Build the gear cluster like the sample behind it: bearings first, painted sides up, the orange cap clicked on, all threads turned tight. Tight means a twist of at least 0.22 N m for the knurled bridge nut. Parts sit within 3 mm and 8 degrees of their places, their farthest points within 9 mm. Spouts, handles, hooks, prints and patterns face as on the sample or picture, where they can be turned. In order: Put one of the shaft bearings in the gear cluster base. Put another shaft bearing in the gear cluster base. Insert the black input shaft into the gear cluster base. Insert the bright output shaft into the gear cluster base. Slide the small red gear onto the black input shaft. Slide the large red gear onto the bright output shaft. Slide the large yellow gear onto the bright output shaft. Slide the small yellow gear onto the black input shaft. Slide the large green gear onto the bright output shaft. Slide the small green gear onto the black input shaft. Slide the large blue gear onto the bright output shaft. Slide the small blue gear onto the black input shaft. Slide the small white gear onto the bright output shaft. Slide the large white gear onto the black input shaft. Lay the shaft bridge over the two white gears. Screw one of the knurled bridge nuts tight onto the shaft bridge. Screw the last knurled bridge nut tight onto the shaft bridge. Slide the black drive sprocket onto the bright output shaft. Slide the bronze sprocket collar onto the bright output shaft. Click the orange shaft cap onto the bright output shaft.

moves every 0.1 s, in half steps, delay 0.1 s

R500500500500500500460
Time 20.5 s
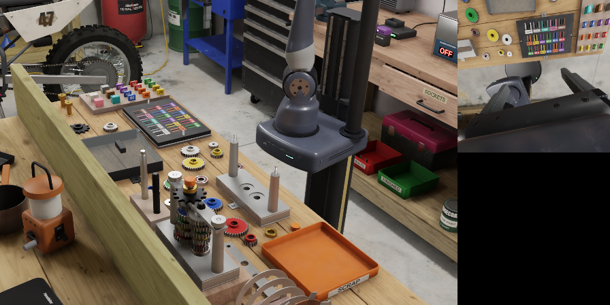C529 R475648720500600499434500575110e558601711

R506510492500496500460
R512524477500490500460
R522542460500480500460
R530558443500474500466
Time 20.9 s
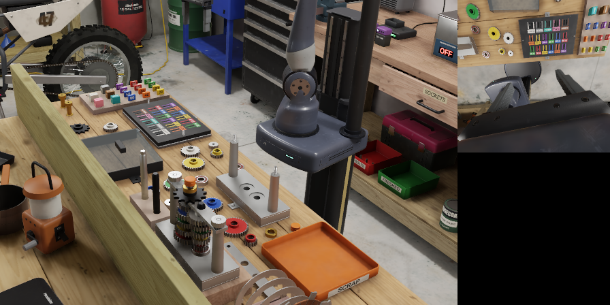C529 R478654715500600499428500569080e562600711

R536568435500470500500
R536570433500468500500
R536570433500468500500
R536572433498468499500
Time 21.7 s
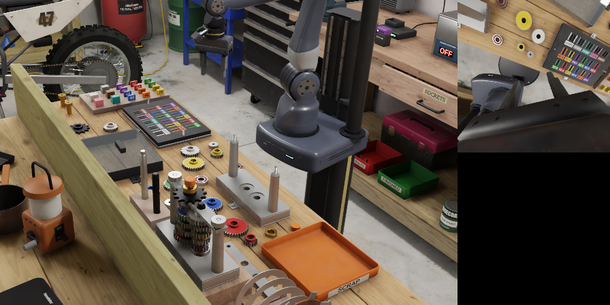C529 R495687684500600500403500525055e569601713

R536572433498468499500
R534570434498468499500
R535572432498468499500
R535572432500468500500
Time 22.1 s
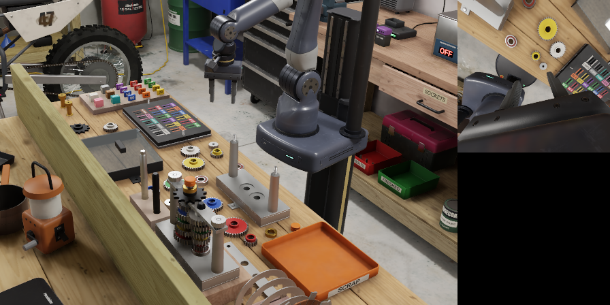C529 R502701671501600500400501505055e563600711

R536572433500468500500
R536570433498468499500
R531574439498472499500
R529584445498474499500
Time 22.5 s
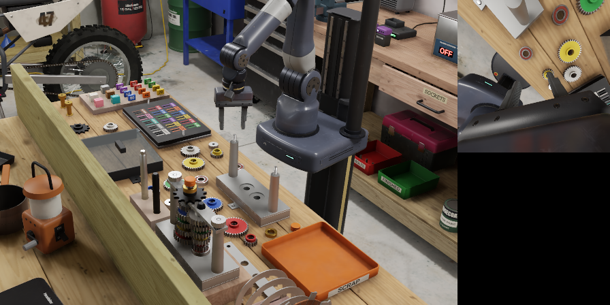C529 R510717657500600501402501481055e553602701

R519580462497482501500
R510572478497490501500
R503550493498496499500
R501528498
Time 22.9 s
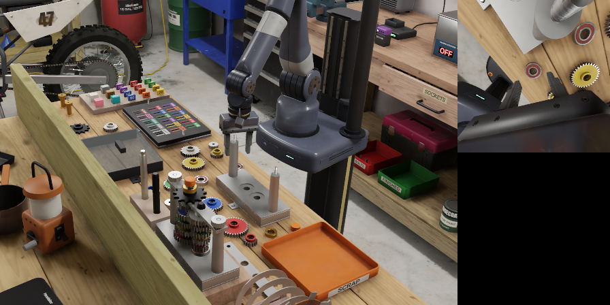C529 R513732651500600500404500472055e545605689

R499508502
hold
hold
hold
hold
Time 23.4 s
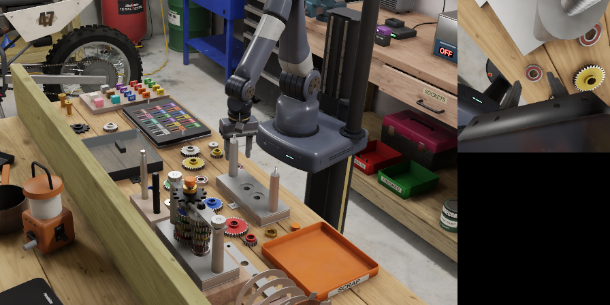C529 R512733651500600500404500472055e544605688

R500518500
R500536500
R500540500
R502532501
R501520503
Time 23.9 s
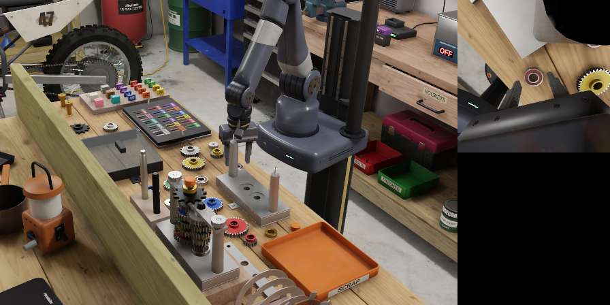C529 R512740651500600500404500472055e539608682

hold
hold
R500500500500502500460
R500500500500502500460
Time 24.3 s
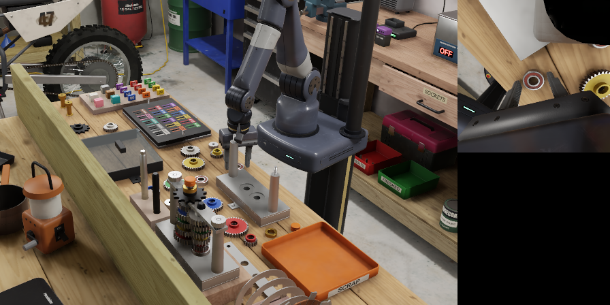C529 R512742651500600500404500473051e538609682

R501500503500500500460
R501498503500500500460
R499498502500500500490
R500498500500500500490
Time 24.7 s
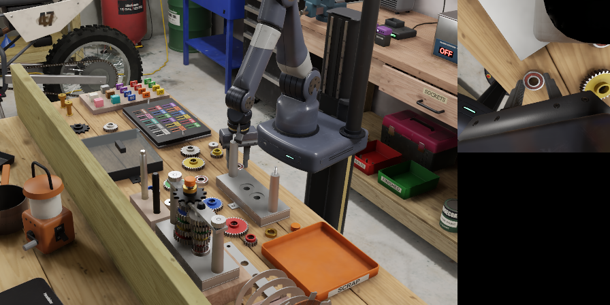C529 R512742651500600500404500473042e538609682

R500500500500500500490
hold
R499498502
hold
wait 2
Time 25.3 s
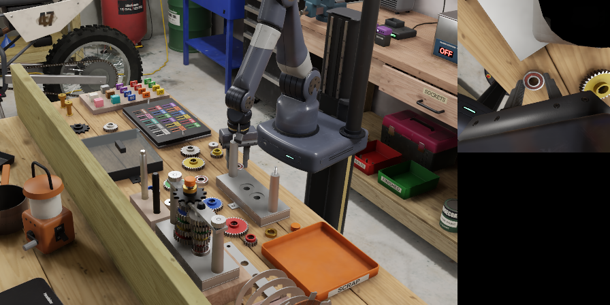C529 R512742651500600500404500473042e538609682

hold
hold
R501498503
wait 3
R499476502
R499450502
R499422502
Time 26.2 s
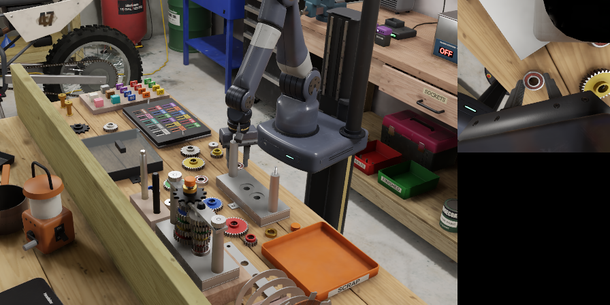C529 R512738651500600500404500473042e542607686

R500404500
R501394498
R502392496
R502394486
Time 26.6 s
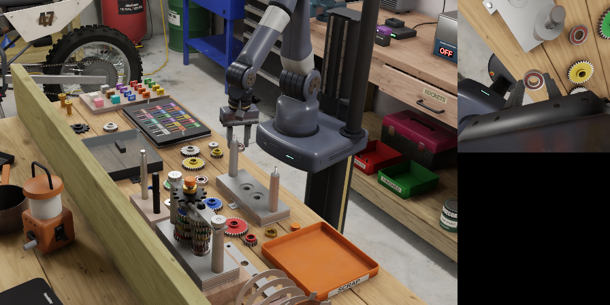C529 R513714651500600500404500473042e554602700

R504400471
R508418449
R512436424
R516466409
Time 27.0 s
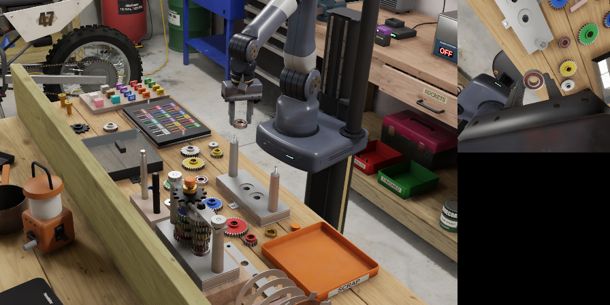C529 R515696640500600500404500473042e558601702

R518490401
R516522404
R513550416
R509578436
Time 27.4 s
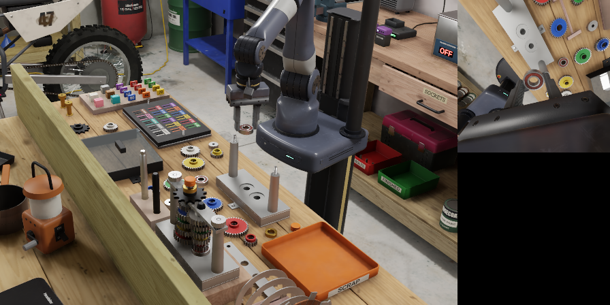C529 R518700620501600501404501473042e552604687

R506594461
R504604482
R501604494
R500588500
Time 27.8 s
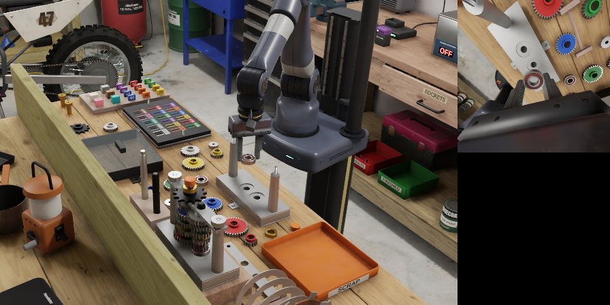C529 R519721614501600501404501473042e546610674

R499568502
R498538504
R498516504
hold
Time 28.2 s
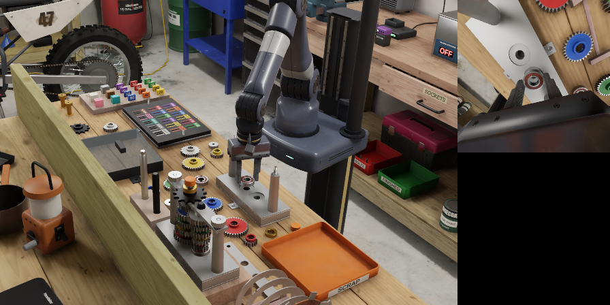C529 R519731614501600500404501473042e544613668

hold
R501498503
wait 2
R499506502
R499512502
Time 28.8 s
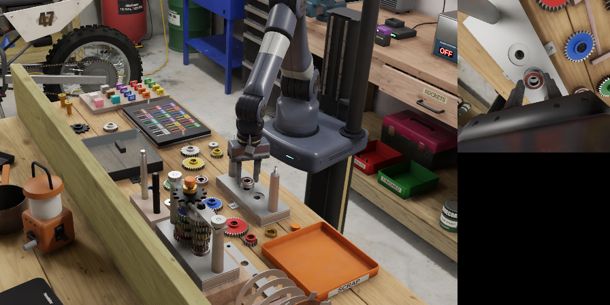C529 R519732614501600500404501473042e544614668

R501510503
R501506503
R504502502
R503500503
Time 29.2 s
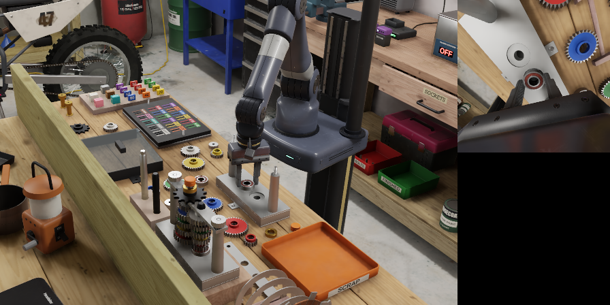C529 R519734614500600500404501473042e543614667

R500500504
R498500505
R495500502
R496500498
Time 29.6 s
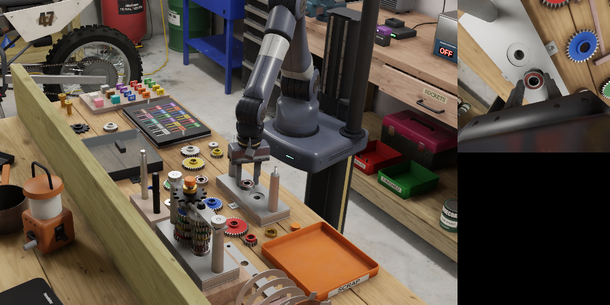C529 R519734614501600500404501473042e543614667

R500500496
R502502495
R504502502
R504500506
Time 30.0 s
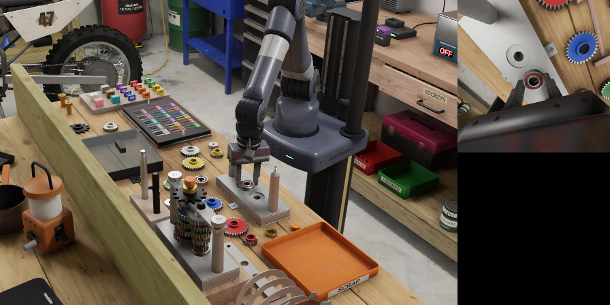C529 R519734613500600500404500473042e543614667

R500500504
R498500504
hold
R499502502
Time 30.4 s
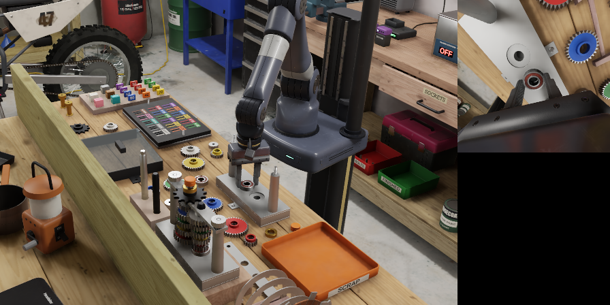C529 R519734613501600500404501473042e543614667

R501506503
R501510503
R501514503
R500518504
R500524504
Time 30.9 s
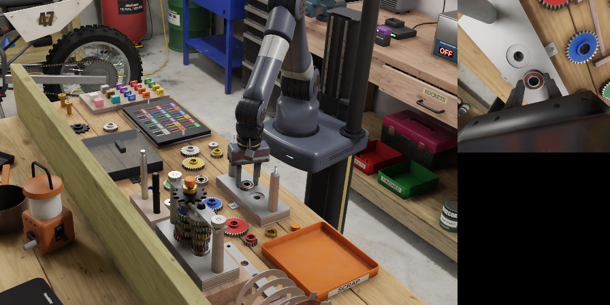C529 R519735613500600500404500473042e543615666

R500530504
R500528504
R500526504
R500518504
R500510504
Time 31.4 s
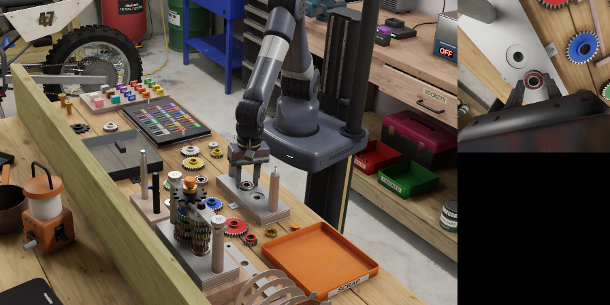C529 R519735613500600499404500473042e543615666

R500504504
R500500504
R500498504
hold
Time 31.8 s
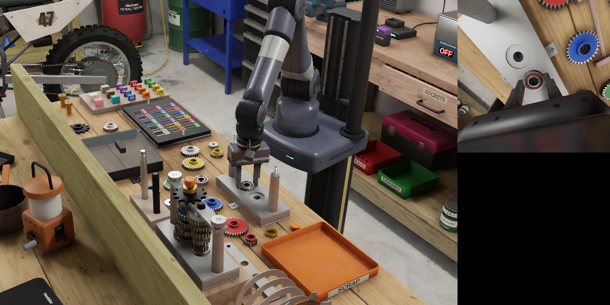C529 R519735613500600499404500473042e543615666

hold
R501498503503500499510
R501498503503500499509
hold
R499500502500500500500
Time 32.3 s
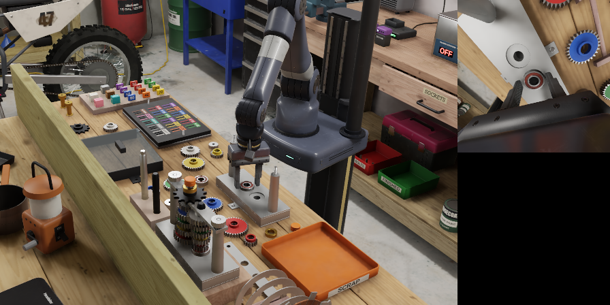C529 R519735614501600500404501473051e543615666

R499488502
R501466503
R499436502
R499412502
R499398502
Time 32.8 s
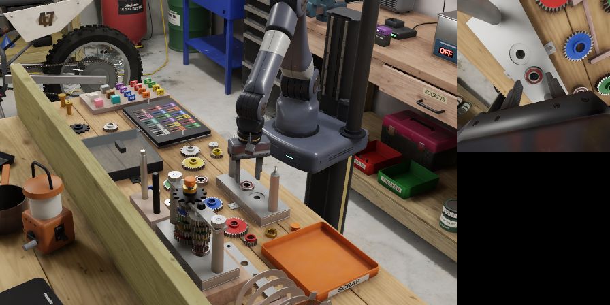C529 R519722614501600500404501473051e546610673

R498394504
R490396507
R476398514
R456416524500500500505
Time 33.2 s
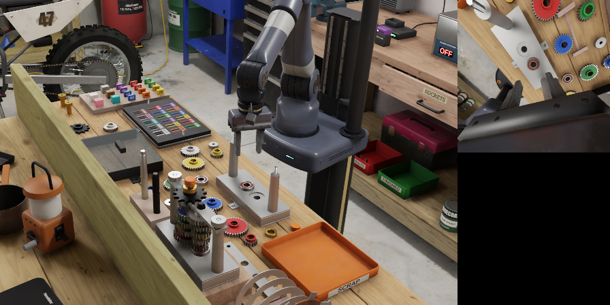C529 R517700615501600500404501472051e550606684

R431442537
R415476543
R409508547
R414538545
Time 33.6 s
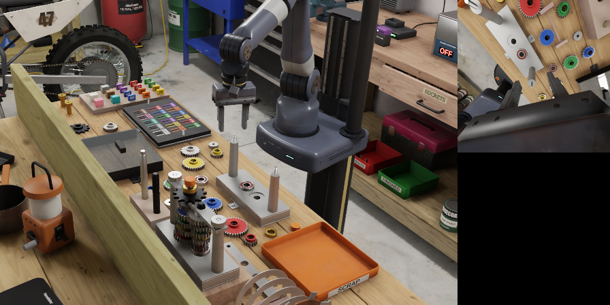C529 R503692622501600500404501472056e546605687

R426562539
R442580531
R461592524
R476600514
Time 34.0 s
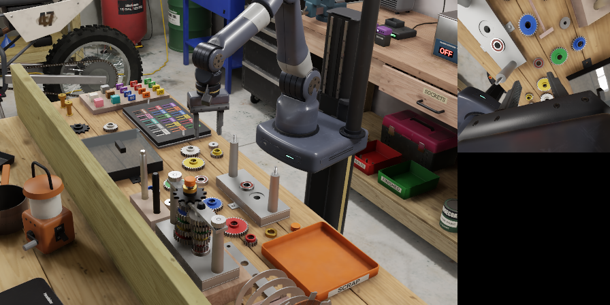C529 R488707630501600500404501473056e537609683

R488604508
R496596505
R501578503
R502554501
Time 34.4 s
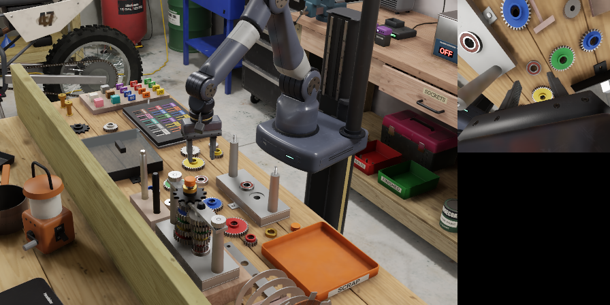C529 R485728631501600500404501473056e529615676

R502526501
R501508503
hold
hold
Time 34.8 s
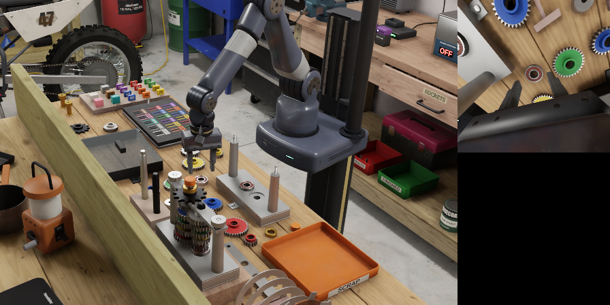C529 R485734631500600500404500473056e527616674

R501516503
R501532503
R499536502
R500532500
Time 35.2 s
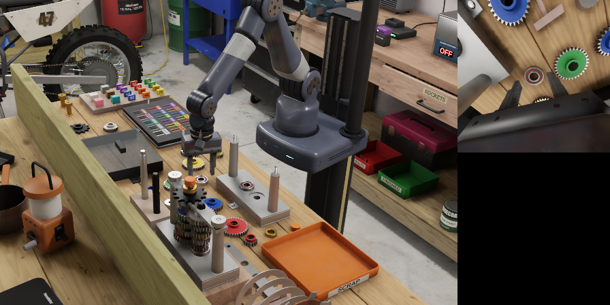C529 R485739631500600500404500473056e525619672

R502518501
hold
hold
R499498502498500499460
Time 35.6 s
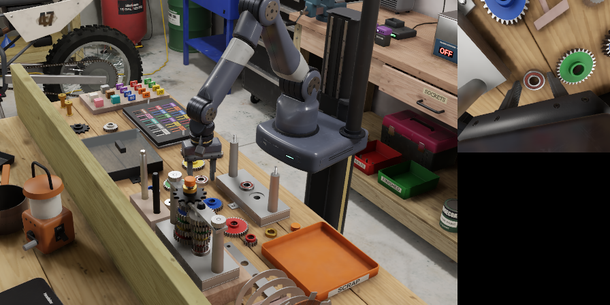C529 R485742631500600500404500473056e524620671

R499498502498500499460
R501500503500500500460
R502500501
hold
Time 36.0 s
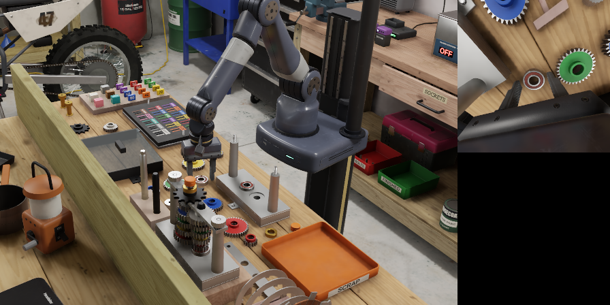C529 R485742631501600500404500473048e524620671

R499498502500500500460
R499498502500500500460
R499498502500500500490
R502498501500500500490
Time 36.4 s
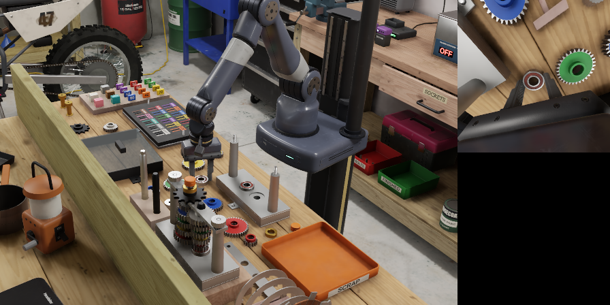C529 R485742631501600500404501473042e524620671

R501498503500500500490
hold
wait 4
R502478501
R502454501
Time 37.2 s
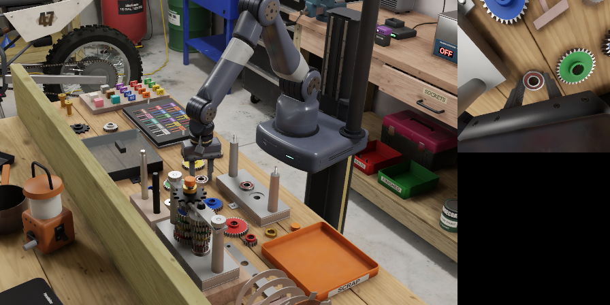C529 R485742631501600500404501473042e524619671

R500426500
R499408502
R501398503
R504398500
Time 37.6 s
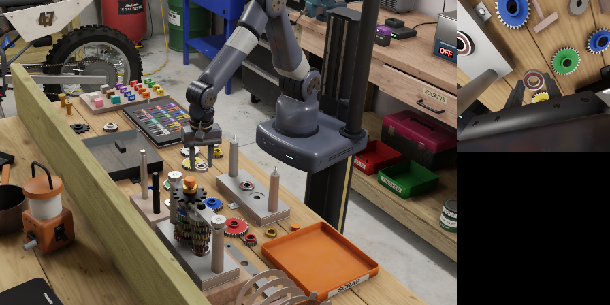C529 R485725631500600500404500473042e532612679

R515400491500502500500
R528408482500506500500
R550434467500510500500
R569462454500512500500
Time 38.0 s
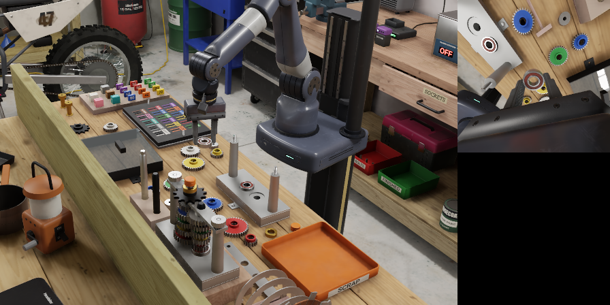C529 R490704628500600500403500475042e541607684

R579494445500514500500
R579518445500514500500
R578532447499514497500
R578536447499514497500
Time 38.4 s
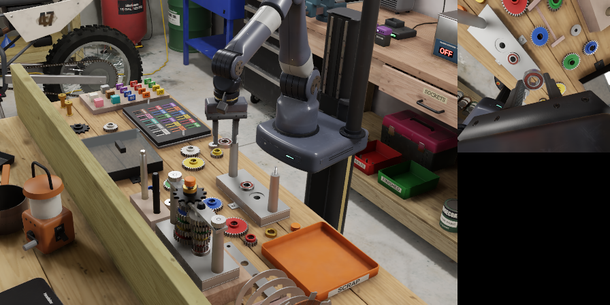C529 R506705616500600500401500485042e545608680

R575544450498514499500
R569554454500512500500
R556570463500510500500
R538580473498508499500
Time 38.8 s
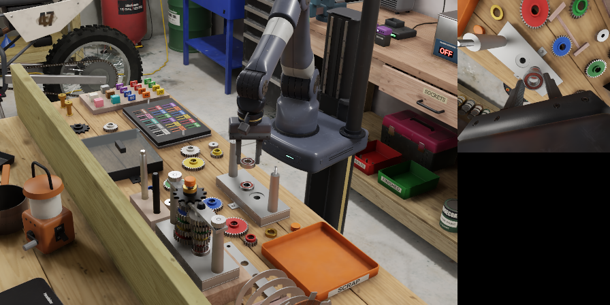C529 R522715605500600501400500495042e548612669

R521574487
R509560495
R502536501
R501516503
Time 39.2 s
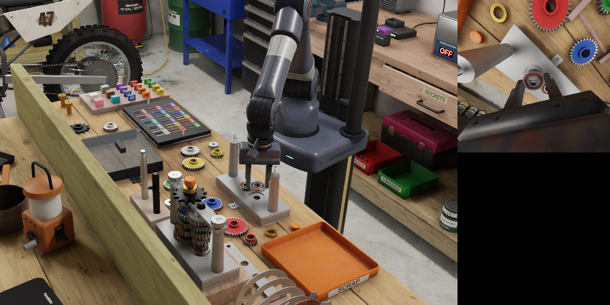C529 R526731602501600500400501498042e546616662

hold
hold
hold
hold
R497506501
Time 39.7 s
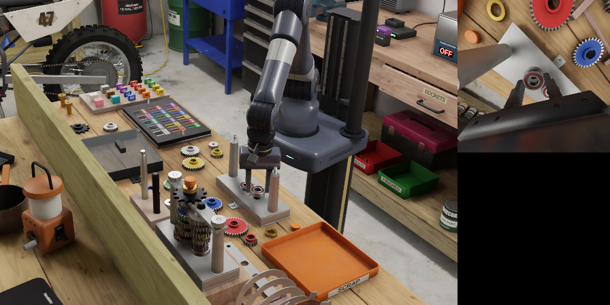C529 R526732602501600500400501498042e546617662

R497512501
R499510502
R501504503
R503502503
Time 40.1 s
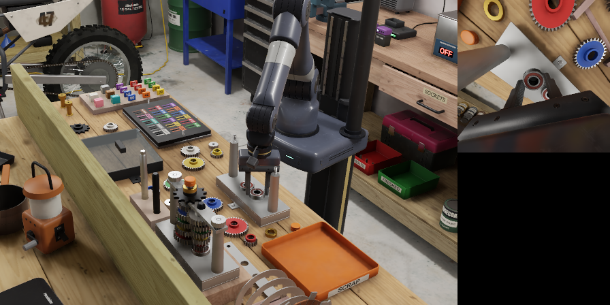C529 R526734602501600500400501498042e546617661

R503500503
R500500504
R499500506
R496500505
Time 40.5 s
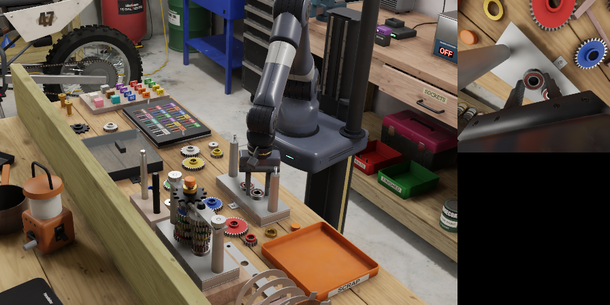C529 R526734602501600500400501498042e546617661

R495500502
R498500499
R501500498
R504500502
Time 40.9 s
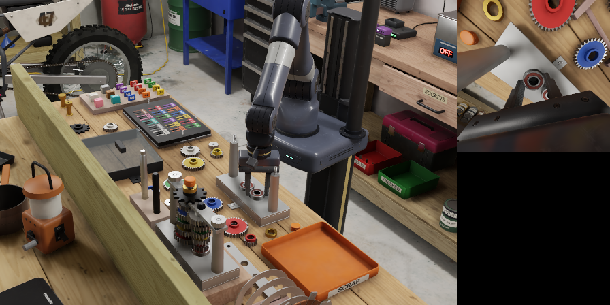C529 R526734602501600500400501498042e546618660

hold
R500498504
R498498504
R498500504
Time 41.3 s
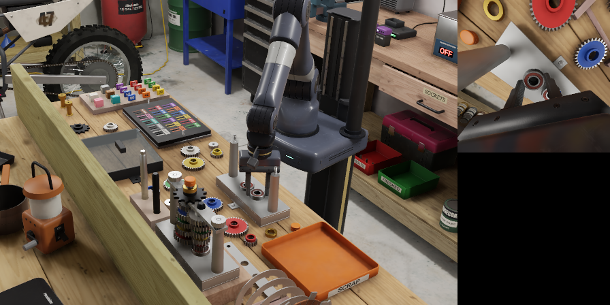C529 R526734602501600500400501498042e546618660

R499502502
R499506502
R499510502
R501512503
R500516504
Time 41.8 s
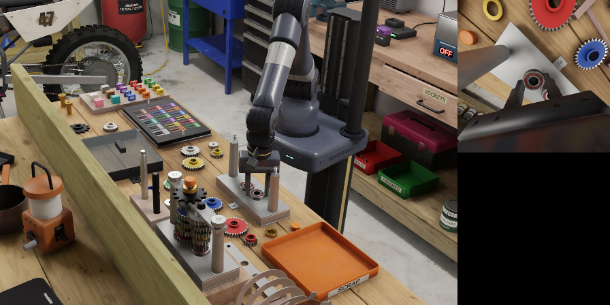C529 R526735602501600500400501498042e546618660

R498522504
R498526504
R498528504
R498526504
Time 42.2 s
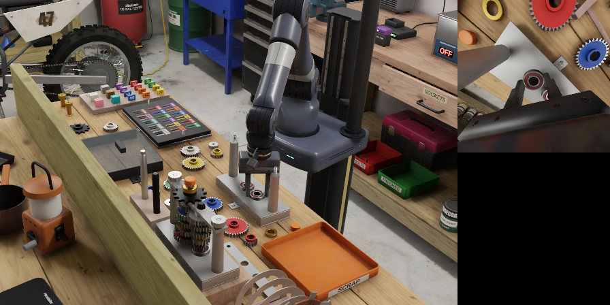C529 R526735602501600499400501498042e545618660

R498518504
R498510504
R498504504
R499500502
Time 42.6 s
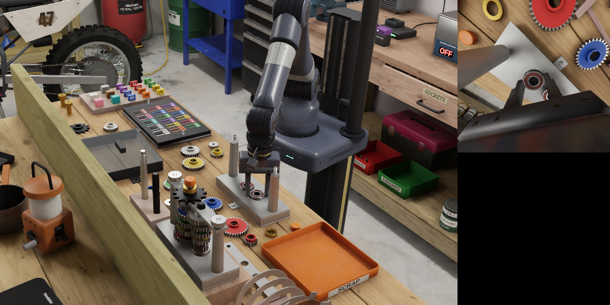C529 R526735602501600499400501498042e546618660

R499498502
hold
hold
R499498502500500500510
R499498502500500500508
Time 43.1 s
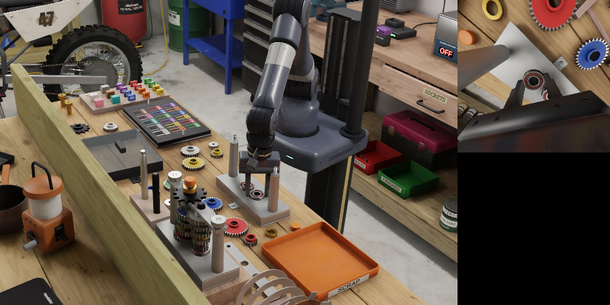C529 R526735602501600500400501498044e546618660

hold
hold
R497488503500502500500
R491468500500504500500
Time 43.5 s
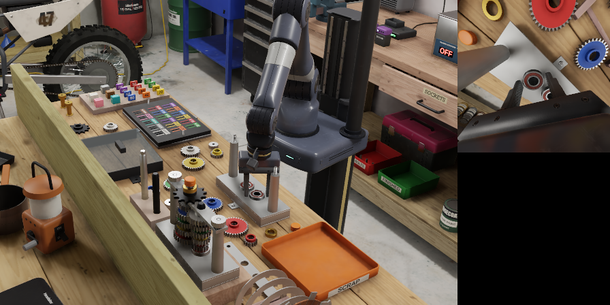C529 R526733602501600500400501499050e546618660

R470454489496510500486
R437452474491520500500
R414452466489528500500
R409456464488530501500
